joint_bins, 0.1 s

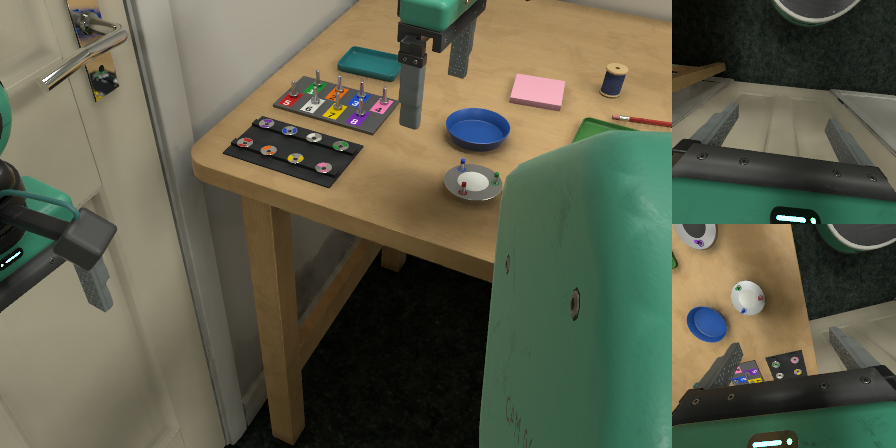R joints 24 117 -11 115 118 -93 17, 377 -518 971, 0 0 -100, 0 100 0, 110. L joints 107 9 -85 94 107 -96 86, 495 -74 940, 0 0 -100, 0 100 0, 110. Torso joints 424. Camera 146 62 1339, 39 -63 -68, -85 -52 0

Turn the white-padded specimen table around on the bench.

129 127 126 129 127 129 129 255 127 128 127 129 127 129 129 255 130
